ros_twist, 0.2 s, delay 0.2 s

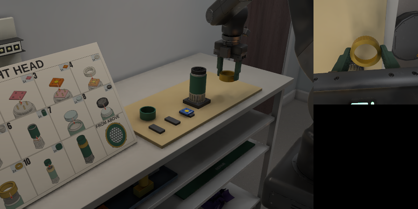R 500 -295 105, 0 0 -100, -100 4 0, 60. Base. Camera -36 760 560, 57 -69 -45, -77 -64 0

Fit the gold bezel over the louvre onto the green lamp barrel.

twist: {linear: {x: 0.084, y: 0.165, z: 0.136}, angular: {x: -0.01, y: 0.00, z: 1.55}}
gripper: {position: 0.055}
cmd_vel: {linear: {x: 0.000, y: 0.000}, angular: {z: 0.00}}
